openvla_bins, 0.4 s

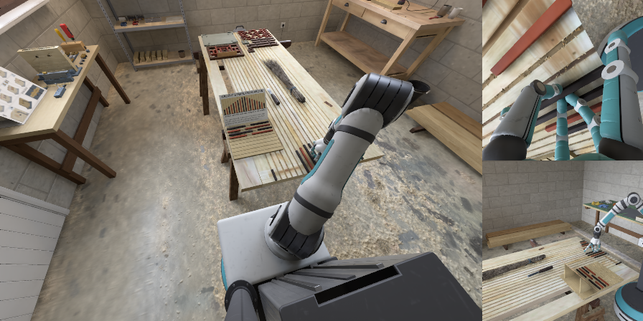R 450 -21 947, 2 51 86, -97 22 -11, 11, tips 0 -14 146, 100 -33 140, 8 10 146, -9 10 144, -100 -33 140. Base. Head -15 56. Camera 1538, 0 -56 -83

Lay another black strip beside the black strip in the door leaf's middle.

127 128 128 127 128 128 21 128 120 132 128 128 128 129 134 130 127 133 130 128 128 128 128 128 128 128 128
